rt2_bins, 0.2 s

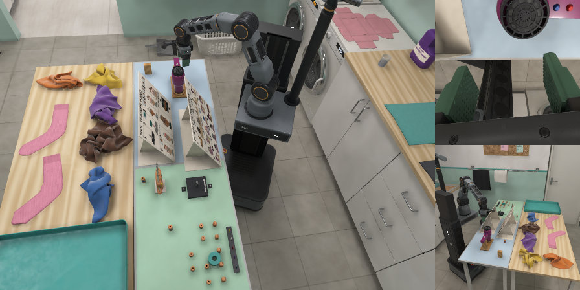R -41 -459 280, 0 -1 -100, -82 -58 1, 70. Base. Camera 1164 -21 1347, -56 -9 -83, -26 96 7

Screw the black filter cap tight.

0 129 133 130 128 128 128 65 128 128 128
